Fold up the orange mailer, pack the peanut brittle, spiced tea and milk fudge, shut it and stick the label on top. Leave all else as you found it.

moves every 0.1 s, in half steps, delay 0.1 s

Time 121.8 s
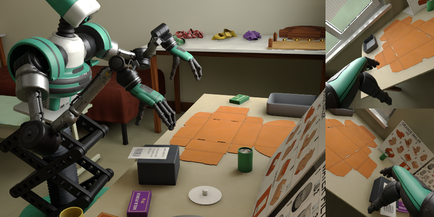C520 R487614520500600500596500471096t515488623i521606624m504606625r487607622l472604602e399616505 L518608633500600501404500529096t515512623i521394624m504394625r488393622l472396602e466601709

hold
B502501499
B507505496
B515510493
B522514490
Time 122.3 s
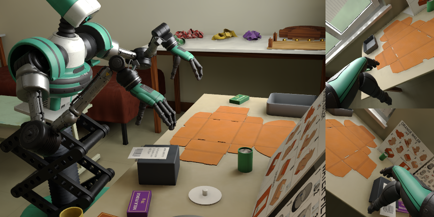C520 R488614520500600500595500470096t515488623i521606624m504606625r487607622l472604602e401616506 L520608633501600501404501530096t515512623i521394624m504394625r488393622l472396602e470601709

L506504502 B528517487
B533520485
B536522483
B536522483
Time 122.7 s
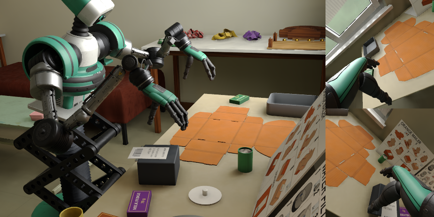C520 R500614519500600500594500466096t515488623i521606624m504606625r487607622l472604602e411616509 L537608630500600501406500534096t515512623i521394624m504394625r488393622l472396602e489601709

B535522483
R498498500 B533520485
B529518486
B523514489
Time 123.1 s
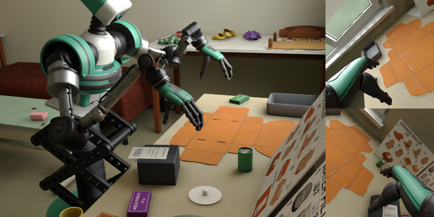C520 R511614517499600500593501462096t515488623i521606624m504606625r487607622l472604602e422616511 L553609627500600501407500538096t515512623i521394624m504394625r488393622l472396602e508601707

B516510493
B508505497
hold
hold
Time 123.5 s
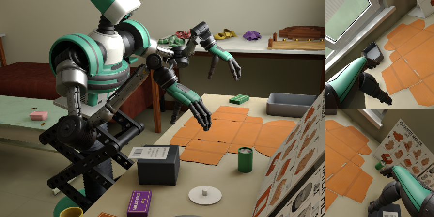C520 R514614517499600500592501461096t515488623i521606624m504606625r487607622l472604602e425616512 L558608626500600501408500539096t515512623i521394624m504394625r488393622l472396602e514601707

hold
hold
hold
hold
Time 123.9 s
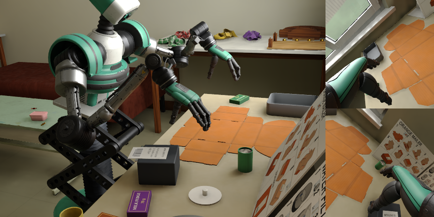C520 R514614517500600500592501461096t515488623i521606624m504606625r487607622l472604602e425616512 L558608626500600501408500539096t515512623i521394624m504394625r488393622l472396602e514601707

hold
hold
Li499500500m500510500r500504501
Li497500500m500534493r500524499l501512505
Li495500500m501555471r501558481l504543504
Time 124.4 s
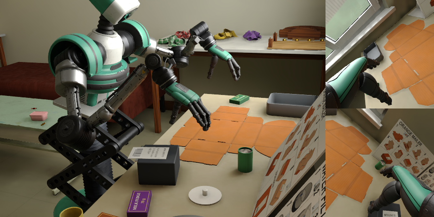C520 R514614517500600500592500461096t515488623i521606624m504606625r487607622l472604602e425616512 L557608626500600501408500539096t515512623i521394624m504396625r488394622l472396602e514601707

Li495500500m502550457r502560455l507563481
Lm502528461r503540449l506551455
Ll503523457
Lm500502492
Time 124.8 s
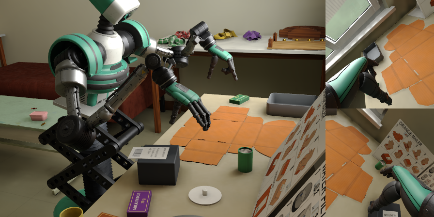C520 R514614517500600500592500461096t515488623i521606624m504606625r487607622l472604602e425616512 L557608626500600501408500539072t515512623i516395624m506455585r489459582l478459587e514601707

Lm500501494l500500494
Lr500499496l500500496
hold
Ri499500500m500490500r500497501 Lr500500498
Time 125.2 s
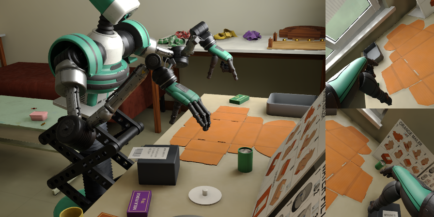C520 R514614517500600500592500461096t515488623i521606624m504606625r487607622l472604602e425616512 L557608626500600501408500539072t515512623i515395624m506457574r490460567l478462561e514601707

Ri497500500m500466493r500476499l501488505 Lr500500499
Ri495500500m501445471r501442481l505457504
Ri495500500m502450457r502439455l507437481
Rm502472461r502460450l505449457
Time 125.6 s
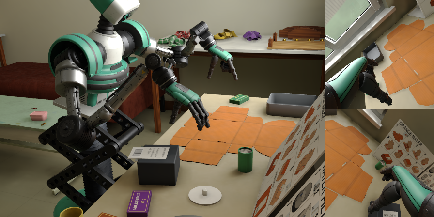C520 R514614517500600500592500461086t515488623i518605624m505572617r487579620l473589608e425616512 L557608626500600501408500539072t515512623i515395624m506457574r490460566l478461560e514601707

Rm501491479l503476457
Rm501498492r501499488
Rm500499494r501500497l501501491
Rr501500498
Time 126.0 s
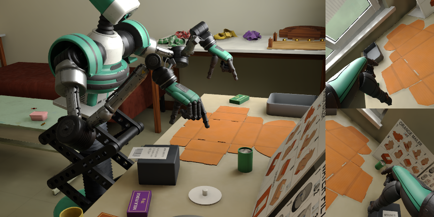C520 R514614517500600500592500461072t515488623i515605624m506544578r490539571l479538563e425616512 L557608626500600501408500539072t515512623i515395624m506457574r490460566l478461560e514601707

Rt500501500i500496501m500500497r500501496l500501497 Lt500499500i500505501
R498500504500494500500t500506502i500488502 L496502500500506500500t500494502i500512502
R496502510500486498500t500511502i500483498 L494504498498514500500t500489501i500517497
R495506518500478498500t500514501i500486495r500500499 L488508496498522498500t500486501i500514494
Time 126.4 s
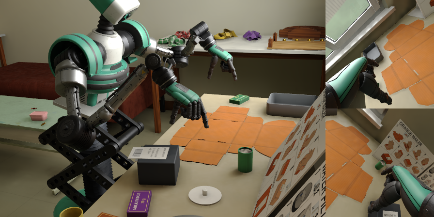C520 R514614517500600500593500464065t515491624i515597625m506543574r490540567l479539560e424616512 L557609626500600501409500542064t515509624i515403625m506457574r490460566l478461560e513601708

R495508524502470498500t500512499i500489488 L484512497498530498500t500488498i500512487
R493510526502464496500t500509495i501491485 L482514497496536498500t500491494i500507489
R493510526502462496500t500508489i500496493 L482516497496538500500t500490487
R493508528502462496500t500511484i500497495 L482516497496538500500t501489487i500501499
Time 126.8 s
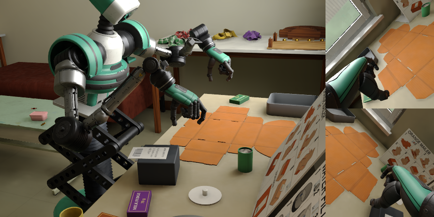C520 R513616522502600501599498485040t515506622i516580611m506543574r490540566l479539560e420618513 L554611625502600498421502561040t515493621i515419612m506457574r490460566l478461560e509601713

R493508528502462496500t501514495i501493498m500500499r500500498l500500499 L482514497496538498500t500488498i501509497m500500499r500500499l501500499
R493510528502462496500t499499500i500498496m499500500r500500499l501500500 L482514495496538498500t499502501i500502496m500499500r500500501l501500500
R493510528502462496500t500500496i500501498m500500501 L482514495496538498500t499500496i500500498r500500501
R493510526500462498500t500498494m500500501r500500501 L484516497496538500500t500503495i500496499m500500501
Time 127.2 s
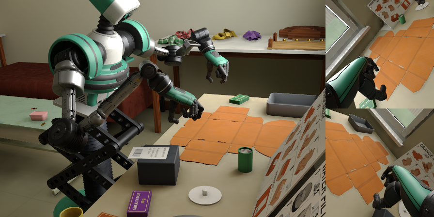C520 R512618528504600503599496510027t516517614i516575608m506543574r490540565l479539559e418618513 L551614624502600496438504578027t516483615i516425609m506457574r490460565l479461559e506601717

R493510526500462498500 L484516497496538500500t501499493i500498499
R493510528502462496500t500500497 L482516497496538500500t500499497
R493510528502462496500t500500499 L482514495496538498500i500500499
R493508528502462496500 L482514495496538498500
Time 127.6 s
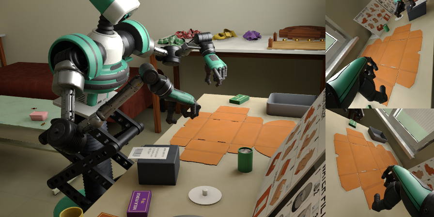C520 R510620534506600505591493540031t516515607i516579607m506543575r490540566l479539560e417619514 L546618623501600493466507594031t516485608i516421608m506457575r490460566l479461560e504602719

R493508528502462496500 L484514495496538498500
R495510526502462498500 L484516497496538500500
R495510526502462498500 L482516497496538500500
R493514528502462496500 L482518495496538498500
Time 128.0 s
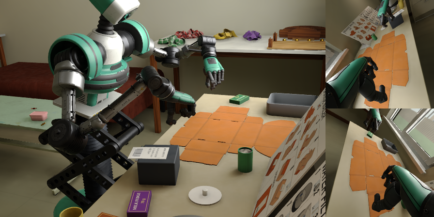C520 R509622540506600507576490564031t516515607i516579607m506543575r490540566l479539560e419620514 L543621622499600490493510599030t516484608i516421607m506457575r490460566l479461560e504605717

R493520526502464496500 L484524495496536498500
R493534522502468498500 L486536496496532500500
R497548518502474498500 L488552498498524500500
R496568512500484500500e489522520 L494568498500514500500
